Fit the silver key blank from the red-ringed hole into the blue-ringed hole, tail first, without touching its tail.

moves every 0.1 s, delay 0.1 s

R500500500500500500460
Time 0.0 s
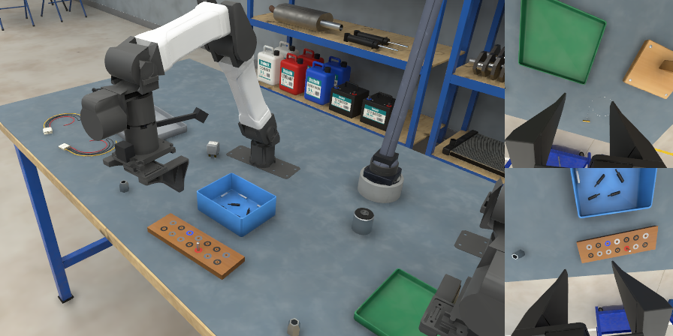C531 R461623435502600501580499440075 L580624348500600502581501441075

R503502492500506501460
R508506479500514503465
R515510466499521504500
R522516453497525504500
R527524449497525504500
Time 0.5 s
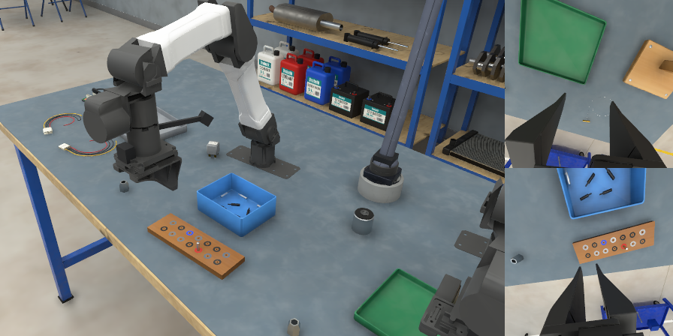C531 R463623432501600501576500435025 L580624348500600502581501441075

R529531452498524503500
R530536459500520502500
R530540467502515501500
R524533479503509500500
R514518491503504499500
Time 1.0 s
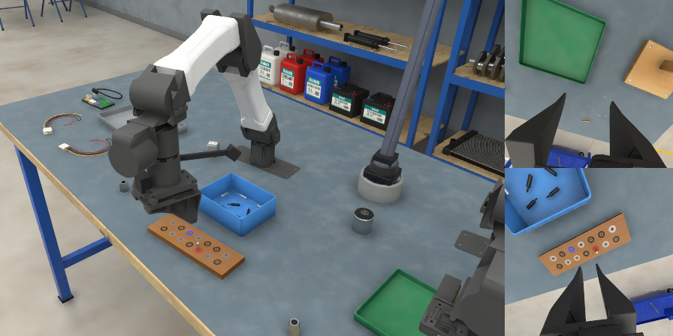C531 R475632416499600499561500421025 L580624348500600502581501441075

R504505498501501500500
R499499500
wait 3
R497506496501499502500
R495514492502499503500
R496523492503499503500
R496532493504499502500
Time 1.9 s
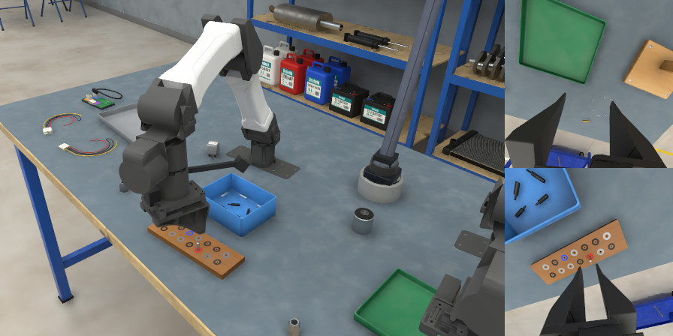C531 R478636415499600501560501420025 L580624348500600502581501441075

R498535495
R500533497
R501529502502499501500
R502523505503499500500
R501513503502500500500
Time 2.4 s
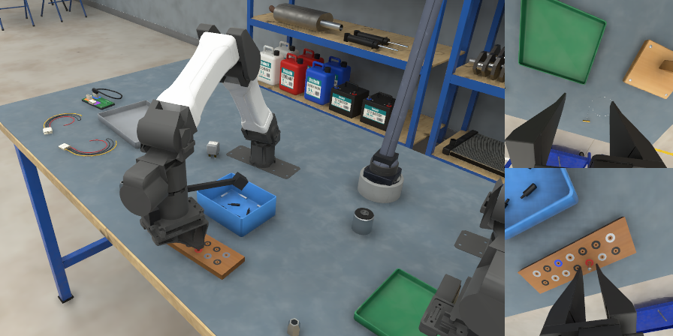C531 R477644414499600503561503421025 L580624348500600502581501441075

R500503500500500500500
hold
R499500500
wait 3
R501501499500504500500
R501501498500507500500
R501501498500508500500
R501501498
hold
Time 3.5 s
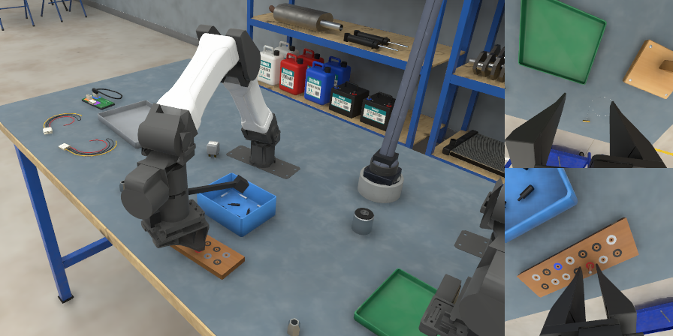C531 R477645414499600503558503419025 L580624348500600502581501441075

hold
hold
R501501499500502500497
hold
hold
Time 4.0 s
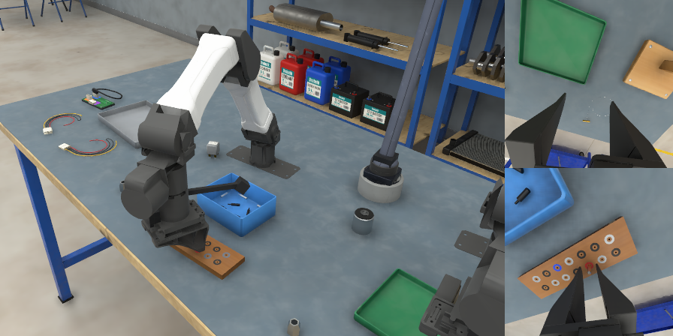C531 R478645414499600503556503417025 L580624348500600502581501441075

R500501500500502500497
hold
R500501500500501500497
hold
R500501500500501500497
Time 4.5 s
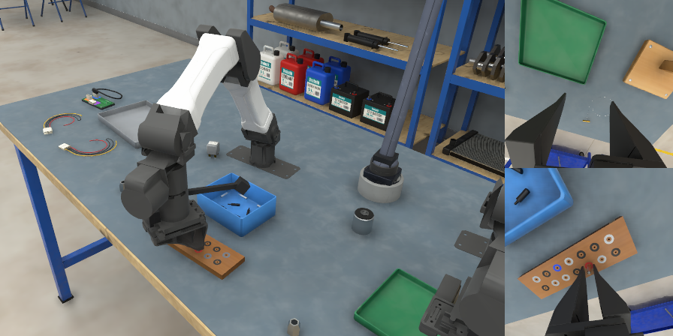C531 R478645414499600503556503417016 L580624348500600502581501441075

hold
R500501500500501500497
hold
R500501500500501500497
hold
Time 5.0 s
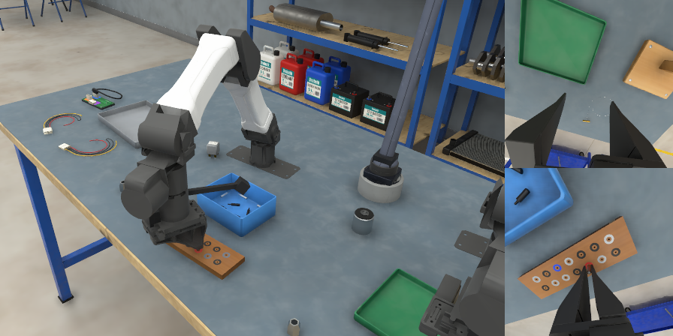C531 R478645414499600503556503417009 L580624348500600502581501441075

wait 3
R500491499499501500500
R499482499498500501500
R498476499
R496472500497501501500
R492475504496503502500
R488481509495504502500
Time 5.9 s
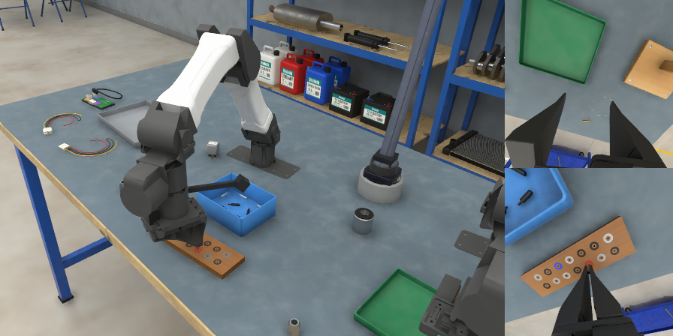C531 R477643414499600504555504417005 L580624348500600502581501441075

R484486515495507503500
R482492521495508502500
R484497523495508502500
R486500522495507502500
R490501519496506502500
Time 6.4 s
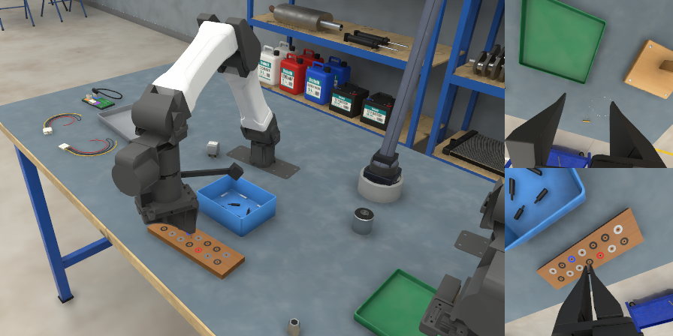C531 R473640420498600501550502413005 L580624348500600502581501441075

R494502516497504502500
R497502509498502501500
R500502504500501500500
hold
R500499499
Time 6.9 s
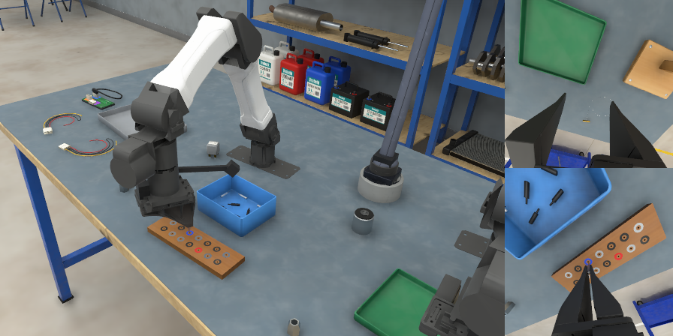C531 R472642426498600502545503411005 L580624348500600502581501441075

hold
hold
R499498499499500500500
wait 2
R501504501501500499500
R502509502503500499500
R502512503503500498500
R502514503504500498500
R502516504505500497500
R502517504505500497500
R502516502
R501513501
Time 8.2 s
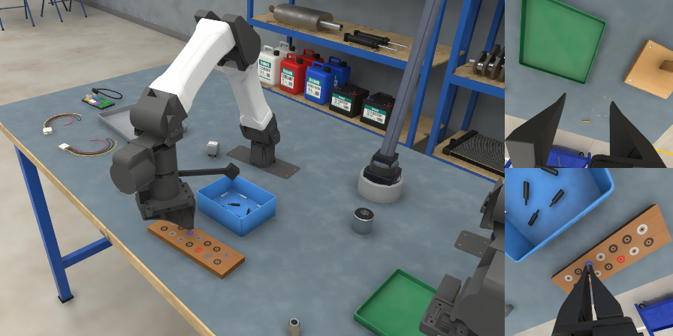C531 R472644427499600504545504411005 L580624348500600502581501441075

R500508499501500499500
R499504499500500500500
R499503499
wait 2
R500503499500500500540
R500503499500500500540
R500503499500500500540
R499503499500500500540
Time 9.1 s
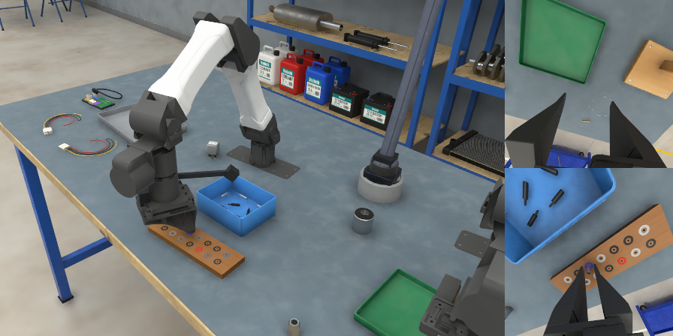C531 R472645427500600505545505411018 L580624348500600502581501441075

R499503499500500500528
hold
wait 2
R501496501501500500500
R505483506503500499500
R507469511504500498500
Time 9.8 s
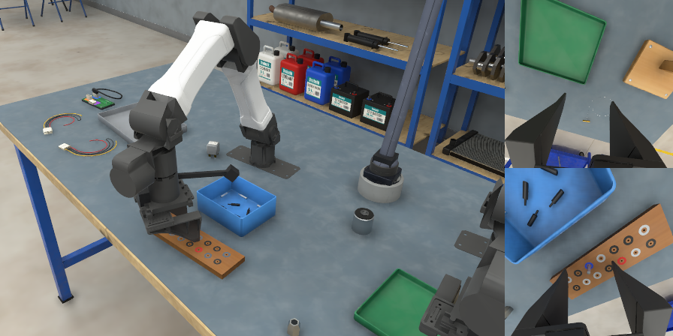C531 R472645427500600505545505411075 L580624348500600502581501441075

R507455513505500497500
R505446510
R503441506500500500500
R502444502498500501500
R500454498496500502500
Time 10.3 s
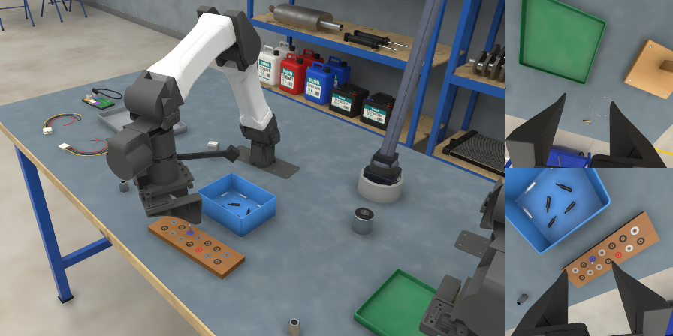C531 R473633428502600509546507411075 L580624348500600502581501441075

R499467497496500502500
R500479499
hold
hold
hold
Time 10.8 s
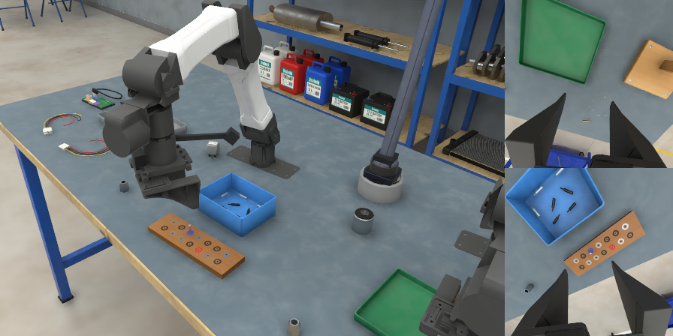C531 R473625428501600507545505411075 L580624348500600502581501441075

hold
hold
hold
hold
hold
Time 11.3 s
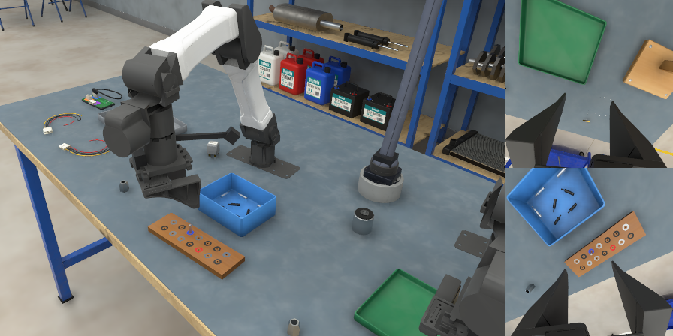C531 R473625428501600507545506411075 L580624348500600502581501441075

hold
hold
hold
hold
hold
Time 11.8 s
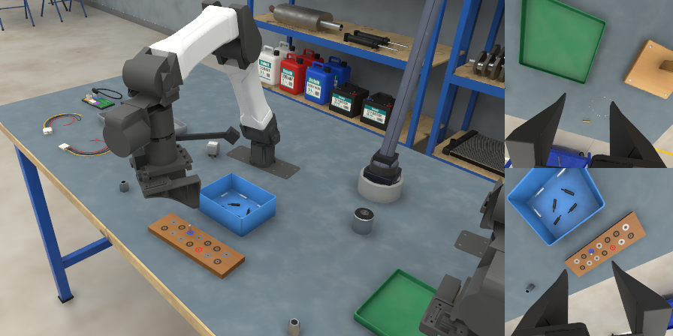C531 R473625428501600507545506411075 L580624348500600502581501441075

done
